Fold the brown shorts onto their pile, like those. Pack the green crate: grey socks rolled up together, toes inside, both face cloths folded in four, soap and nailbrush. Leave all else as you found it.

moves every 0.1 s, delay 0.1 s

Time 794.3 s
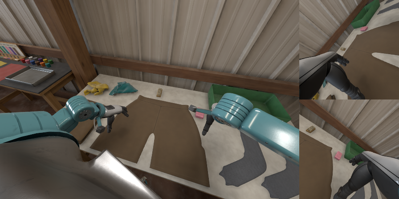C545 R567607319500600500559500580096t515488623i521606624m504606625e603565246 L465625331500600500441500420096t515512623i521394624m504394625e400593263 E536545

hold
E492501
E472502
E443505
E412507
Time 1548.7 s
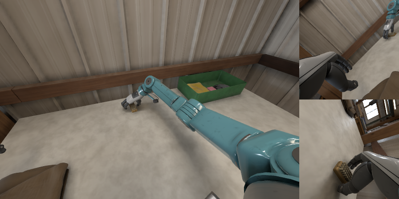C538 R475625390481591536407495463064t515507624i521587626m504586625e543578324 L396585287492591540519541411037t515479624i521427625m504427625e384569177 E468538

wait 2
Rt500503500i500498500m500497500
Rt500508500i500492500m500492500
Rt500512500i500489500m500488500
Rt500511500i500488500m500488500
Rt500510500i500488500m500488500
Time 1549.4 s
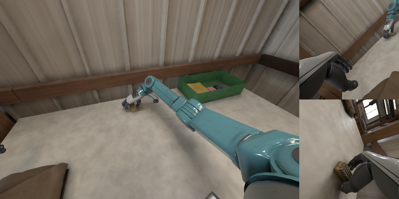C538 R475625390481591536407495463046t515516625i521578626m504577626e543578324 L396585287492591540519541411037t515479624i521427625m504427625e384569177 E468538

Rt500510500i500488500m500490500
Rt500509500i500494500m500494500
Rt500502499i500498499m500498499
Rt501510497i500494498m500497498
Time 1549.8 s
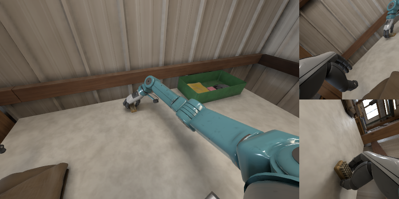C538 R475625390481591536407495463032t515521625i521569626m504569626e543578325 L396585287492591540519541411037t515479624i521427625m504427625e384569177 E468538

Rt501517495i500489496m500494497
Rt501519495i500489497
Rt501519496i500488497m500493498
hold
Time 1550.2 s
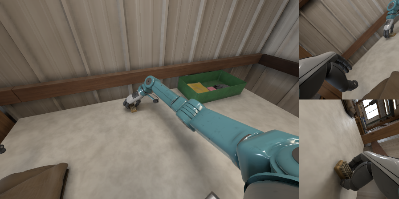C538 R475625390481591536407495463031t515522624i521568625m504569625e543578324 L396585287492591540519541411037t515479624i521427625m504427625e384569177 E468538

hold
Ri499488497
hold
R500498500
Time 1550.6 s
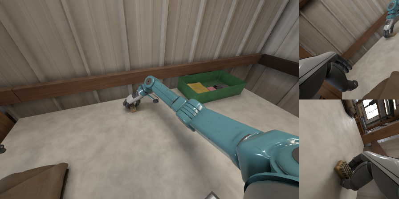C538 R475625390481591536407495463031t515522624i521568625m504569625e543578324 L396585287492591540519541411037t515479624i521427625m504427625e384569177 E468538

R500494500
R501486500
R501476499
R503468499500502501500
